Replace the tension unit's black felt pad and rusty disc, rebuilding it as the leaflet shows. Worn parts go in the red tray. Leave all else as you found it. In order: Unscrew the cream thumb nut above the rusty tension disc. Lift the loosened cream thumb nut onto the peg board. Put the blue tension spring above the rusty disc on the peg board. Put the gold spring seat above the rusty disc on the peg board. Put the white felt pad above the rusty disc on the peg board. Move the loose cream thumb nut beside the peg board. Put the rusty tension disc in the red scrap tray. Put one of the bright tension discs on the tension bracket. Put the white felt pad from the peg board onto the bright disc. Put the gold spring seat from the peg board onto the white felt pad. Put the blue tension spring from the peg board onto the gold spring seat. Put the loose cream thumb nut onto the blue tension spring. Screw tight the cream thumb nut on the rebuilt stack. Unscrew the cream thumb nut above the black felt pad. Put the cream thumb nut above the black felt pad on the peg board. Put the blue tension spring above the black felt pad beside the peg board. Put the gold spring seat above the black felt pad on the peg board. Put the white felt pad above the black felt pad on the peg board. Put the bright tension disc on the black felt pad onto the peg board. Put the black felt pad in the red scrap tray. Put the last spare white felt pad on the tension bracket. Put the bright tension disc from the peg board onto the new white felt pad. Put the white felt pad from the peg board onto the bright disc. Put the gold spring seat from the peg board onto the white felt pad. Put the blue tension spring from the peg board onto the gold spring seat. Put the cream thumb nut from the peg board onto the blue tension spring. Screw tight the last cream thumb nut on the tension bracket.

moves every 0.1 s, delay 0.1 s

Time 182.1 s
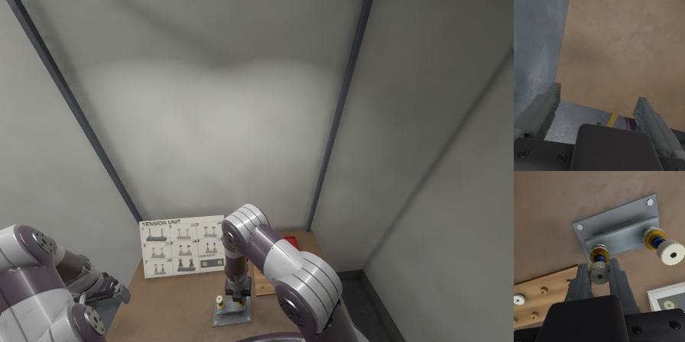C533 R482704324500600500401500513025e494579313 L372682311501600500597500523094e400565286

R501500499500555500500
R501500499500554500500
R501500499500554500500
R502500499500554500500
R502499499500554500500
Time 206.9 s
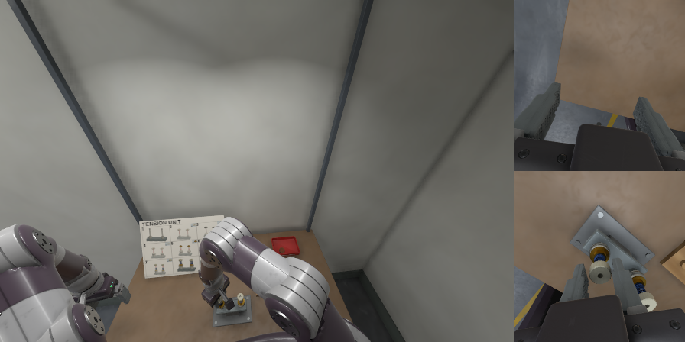C533 R461704321500600500564500577033e485583306 L372682311501600500597500523094e401565286

R501499499501555500500
R501499499501555500500
R501499499500556500500
R501499500500556500500
R501500500500555500500
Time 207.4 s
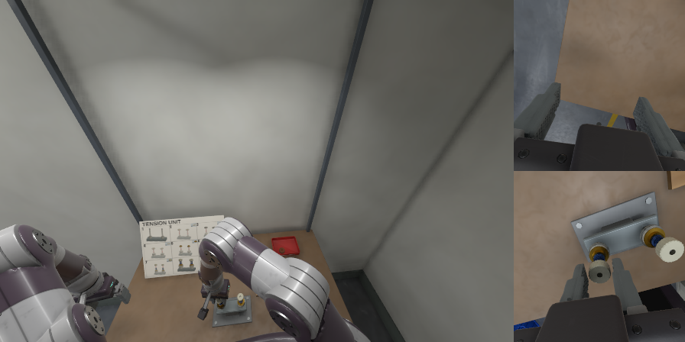C533 R461704321500600500599500486033e485583305 L372682311501600500597500523094e401565286

R501500499501555500500
R501499499501556500500
R501499499501556501500
R501499499500555501500
R502499499500555500500
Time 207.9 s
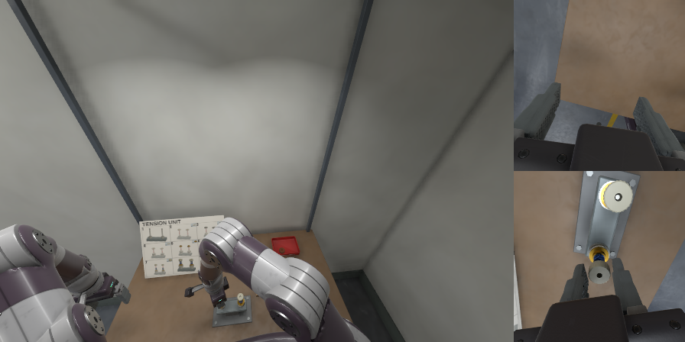C533 R461704321500600500539500408033e485583305 L372682311501600500597500523094e401565286

R502499500500552500483
R501499499500535500500
R501499499500512500500
R501499499500481500500
R501499499500457500500
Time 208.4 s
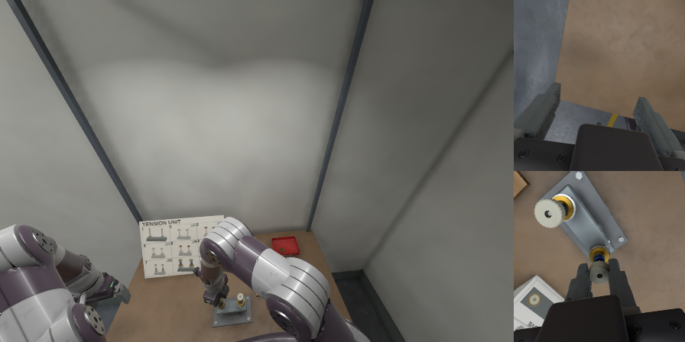C533 R461704321500600500469500405025e485583305 L372682310501600500597500523094e401565286

R501499499500446500500
R501499499500445500500
R501499499500445500500
R501499499500444500500
R501499499500444500500
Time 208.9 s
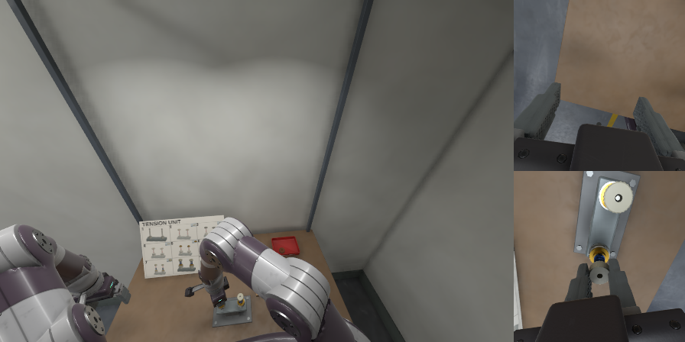C533 R461704321500600500556500417025e485583305 L372682310501600500597500523094e401565286

R501499499499444500500
R501499499499445500500
R501500499500445500500
R501500499500444500500
R501500499499444500500
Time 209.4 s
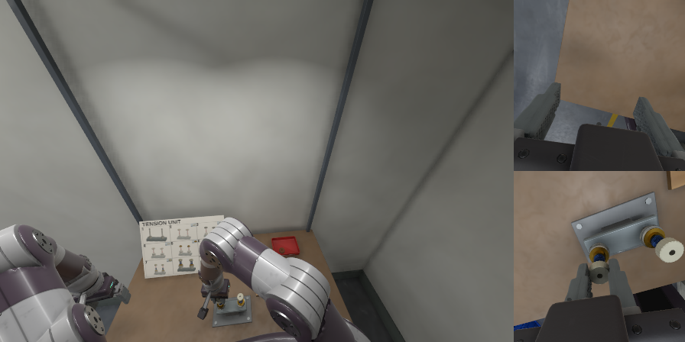C533 R461704321500600501600500506025e485583305 L372682310501600500597500523094e401565286

R501500499499445500500
R501500499500445500500
R501500499500445500500
R501500499500444500500
R501500499500444500500
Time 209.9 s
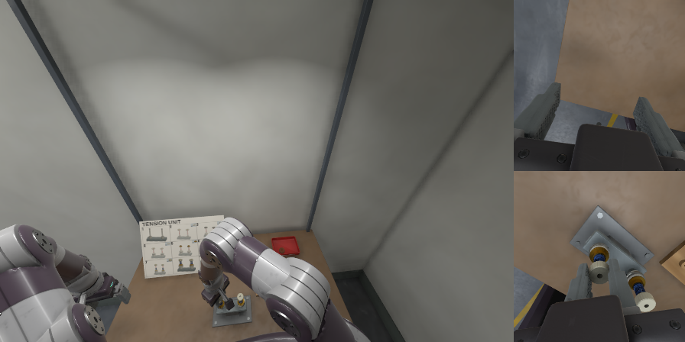C533 R461704321500600500547500588024e485583305 L372682310501600500597500523094e401565286

R501500499499444500500
R501500499499445500500
R501500499500445500500
R501500499500444500500
R501500499499444500500
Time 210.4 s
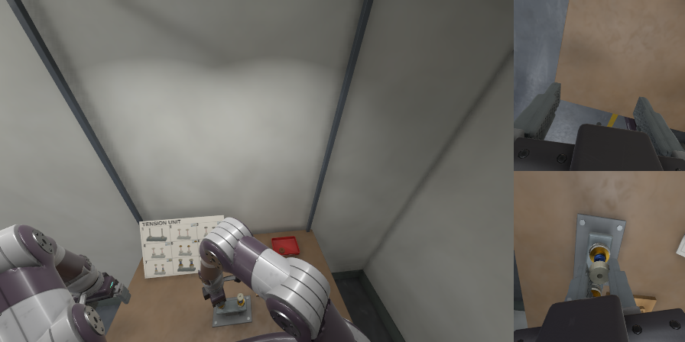C533 R461704321500600500448500586024e485583305 L372682311501600500597500523094e401565286

R501500499500445500500
R501500499499445500500
R501500499499444500500
R501500499500444500500
R501500499500445500500
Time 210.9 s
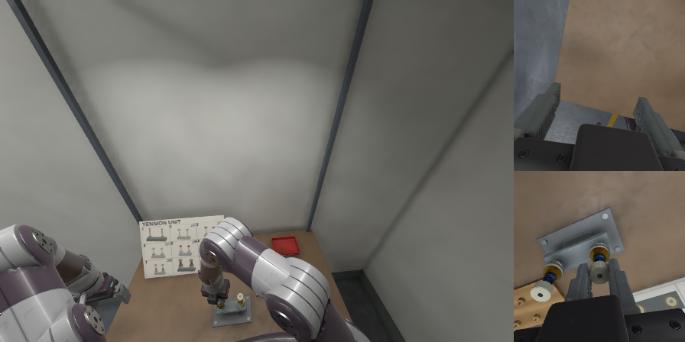C533 R461704321500600500400500499024e485583305 L372682311501600500597500523094e400565286

R501500499499449500500
R501500499500467500500
hold
R501500499500498500500
hold
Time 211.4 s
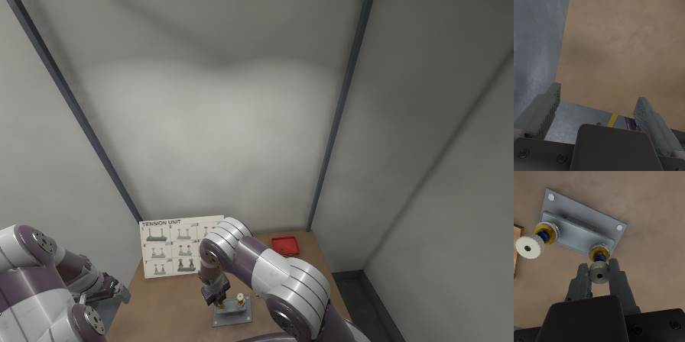C533 R461704321500600500424500435024e485583305 L372682310501600500597500523094e401565286

hold
R501500499500499500515
R501499499500501500509
R501499499500520500500
R501499499500542500500
